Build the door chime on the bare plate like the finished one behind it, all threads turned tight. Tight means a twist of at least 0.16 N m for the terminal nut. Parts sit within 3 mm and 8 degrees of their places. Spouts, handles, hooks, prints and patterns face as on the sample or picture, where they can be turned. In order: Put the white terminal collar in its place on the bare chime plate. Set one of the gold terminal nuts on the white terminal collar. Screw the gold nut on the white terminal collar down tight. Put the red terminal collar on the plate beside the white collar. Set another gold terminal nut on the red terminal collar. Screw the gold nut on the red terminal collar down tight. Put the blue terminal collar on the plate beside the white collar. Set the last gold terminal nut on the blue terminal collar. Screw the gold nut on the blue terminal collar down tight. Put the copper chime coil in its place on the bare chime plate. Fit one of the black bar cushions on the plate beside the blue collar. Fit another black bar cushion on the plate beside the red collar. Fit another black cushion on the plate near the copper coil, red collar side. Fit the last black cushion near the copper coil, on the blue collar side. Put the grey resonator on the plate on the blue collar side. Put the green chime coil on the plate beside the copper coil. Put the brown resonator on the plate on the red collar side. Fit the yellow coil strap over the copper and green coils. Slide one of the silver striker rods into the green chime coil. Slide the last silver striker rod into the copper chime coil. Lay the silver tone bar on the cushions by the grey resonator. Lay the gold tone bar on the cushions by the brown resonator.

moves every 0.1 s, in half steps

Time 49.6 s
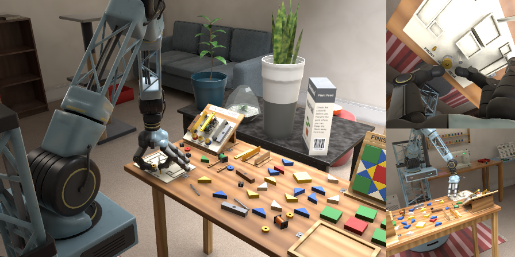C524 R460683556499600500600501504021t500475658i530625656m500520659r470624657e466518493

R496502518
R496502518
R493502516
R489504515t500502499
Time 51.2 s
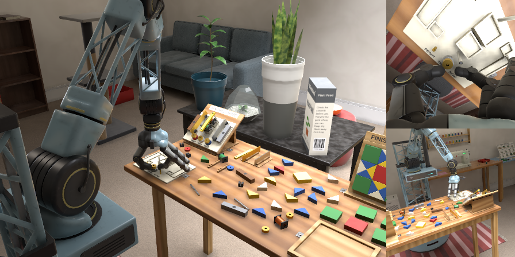C524 R459683556499600500600501503020t500475658i530625656m500519659r470624657e465518494

R498502519m500503501
R497502516t500501500
R493502516
R487502514
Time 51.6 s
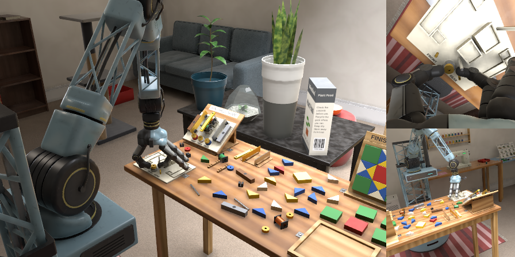C524 R458683559500600500600500504023t500475658i530625656m500521660r470624657e465519495

R485502509t500502499
R484502497e494488489
R485502485e495482482
R484502478m500499500e492480479
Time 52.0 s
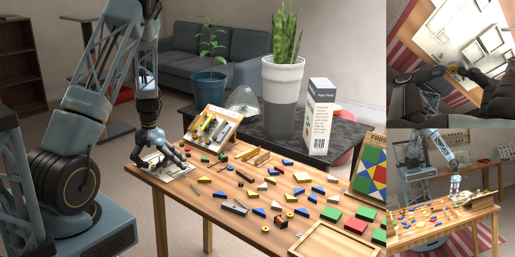C524 R456683558500600500600500503026t500476657i530625656m500526661r470624657e464519496

R487504475m500497499
R486504476m500495499
R483504479t500500501m500493498
R498502486m500493498
